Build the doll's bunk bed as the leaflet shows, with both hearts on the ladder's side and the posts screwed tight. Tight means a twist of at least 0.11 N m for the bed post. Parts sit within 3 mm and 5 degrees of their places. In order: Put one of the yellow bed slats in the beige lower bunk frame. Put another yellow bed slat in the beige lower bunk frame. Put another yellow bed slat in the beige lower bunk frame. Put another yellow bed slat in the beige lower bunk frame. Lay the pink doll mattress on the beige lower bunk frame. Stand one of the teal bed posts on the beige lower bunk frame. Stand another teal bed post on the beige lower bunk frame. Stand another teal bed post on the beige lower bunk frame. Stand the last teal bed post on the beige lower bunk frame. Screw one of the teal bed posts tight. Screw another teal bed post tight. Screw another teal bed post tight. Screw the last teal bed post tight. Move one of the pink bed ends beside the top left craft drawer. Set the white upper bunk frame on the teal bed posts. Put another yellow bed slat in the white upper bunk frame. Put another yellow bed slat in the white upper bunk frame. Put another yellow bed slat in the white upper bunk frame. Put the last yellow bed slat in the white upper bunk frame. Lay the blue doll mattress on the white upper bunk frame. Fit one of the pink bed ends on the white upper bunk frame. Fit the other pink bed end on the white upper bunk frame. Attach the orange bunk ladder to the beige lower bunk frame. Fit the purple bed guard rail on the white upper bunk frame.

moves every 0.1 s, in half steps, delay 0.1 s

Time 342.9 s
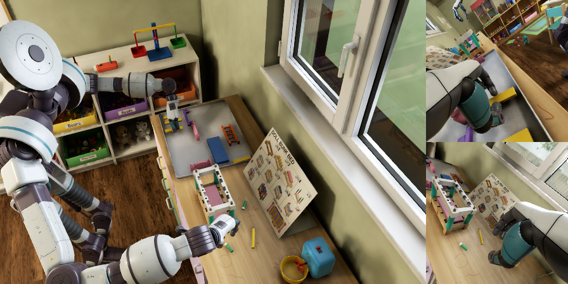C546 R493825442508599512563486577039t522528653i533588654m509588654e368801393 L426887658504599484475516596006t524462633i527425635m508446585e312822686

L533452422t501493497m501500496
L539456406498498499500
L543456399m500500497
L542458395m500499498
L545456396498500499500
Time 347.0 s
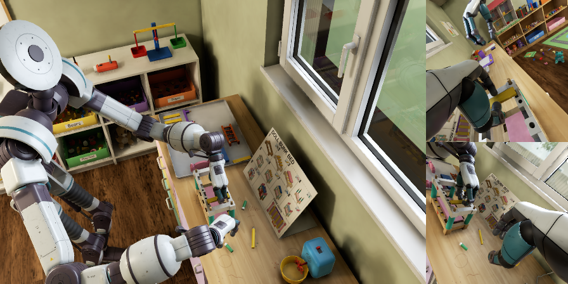C546 R493825442508599512563486577039t522528653i533588654m509588654e368800393 L489851508503598479470521593007t524462633i527425635m509445580e399838609

L499516502487500497500
L499516502485500496500
L499516502485498496500
L500512502488498495500
L500510502491500496500
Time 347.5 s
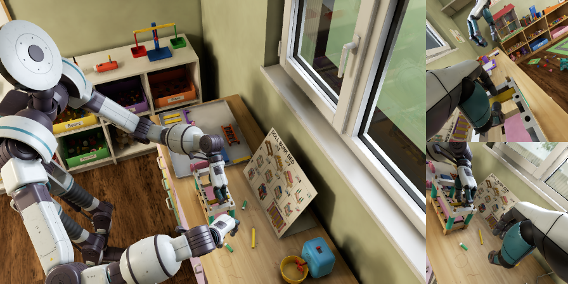C546 R493825442508599512563486577039t522528653i533588654m509588654e368800393 L488854508505595468470532590006t524462633i527425635m509445580e394842610

L500504502
hold
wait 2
Lt500497499i501503499
Lt500500501i500501500
Lt500501500i500499500
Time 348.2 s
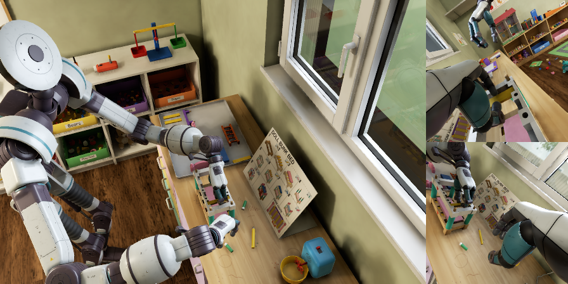C546 R493825442508599512563486577039t522528653i533588654m509588654e368800393 L488855508507594466471535589006t525462633i527425635m509445580e392844610

hold
Lt500502500i500498500
Lt500502500
Lt500503500i499495500m500501506
Lt500501500m500501509
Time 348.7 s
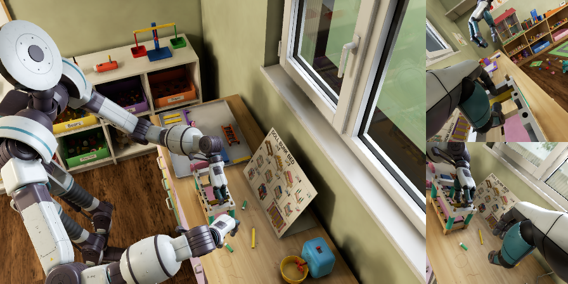C546 R493825442508599512563486577039t522528653i533588654m509588654e368800393 L488855508507594466471535589009t524464633i527423636m509445580e392844610

Lm500501509
Lm499500507
L500492502
L498480507
L493470522502500501500
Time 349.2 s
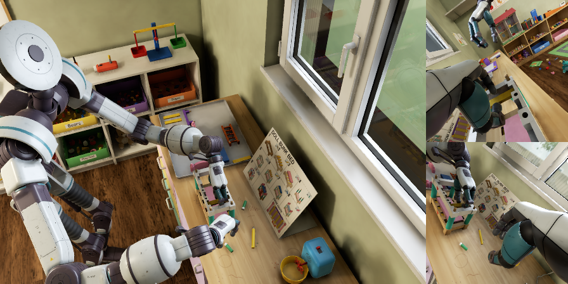C546 R493825442508599512563486577039t522528653i533588654m509588654e368800393 L488855508507594466471535589011t524465633i526419635m508446591e392844610

L484468543504500501500m500500501
L476474570507502502500
L468482590509502502500
L466490605509502504500
L463492610509502504500
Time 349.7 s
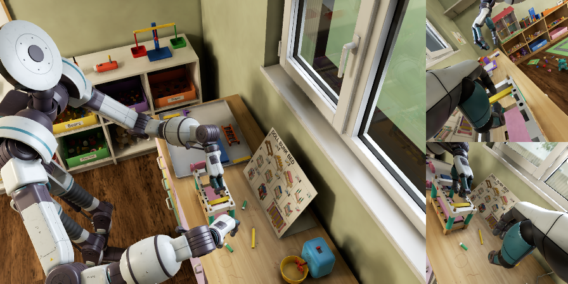C546 R493825442508599512563485577039t522528653i533588654m509588654e368800393 L484848521506595470471531591012t524465633i526419635m508446592e390842621

L461496610509502504500m500499501
L459500609511504503500e464490579
L461506610511504503500e459488576
L460512608511504503500e457486576
L463516610511502503500e453482577
